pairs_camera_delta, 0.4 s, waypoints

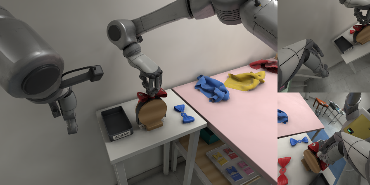R 46 -6 629, 6 83 56, 76 33 -56, 2, tips 17 38 133, 28 63 137, 6 50 131, -11 44 65. L -161 72 419, 8 83 56, 41 48 -77, 19, tips 16 -26 123, 17 -76 123, 7 -47 80, -11 -43 72. Base. Camera 520, -7 -83 -56

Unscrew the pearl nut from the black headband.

R: position x=+0 y=+0 z=+2 rotation rx=-3.0 ry=-42.0 rz=-29.5 grip=-2 thumb thumb_x=+1 thumb_y=+14 thumb_z=-4 index index_x=-5 index_y=-16 index_z=-6 middle middle_x=+0 middle_y=+0 middle_z=+0 ring ring_x=+0 ring_y=+2 ring_z=-4 | L: position x=+0 y=+0 z=+0 thumb thumb_x=+0 thumb_y=+0 thumb_z=+0 index index_x=+0 index_y=+0 index_z=+0 middle middle_x=+0 middle_y=+0 middle_z=+0 ring ring_x=+0 ring_y=+0 ring_z=+0 | base forward=+0 left=+0 turn_left=+0.0
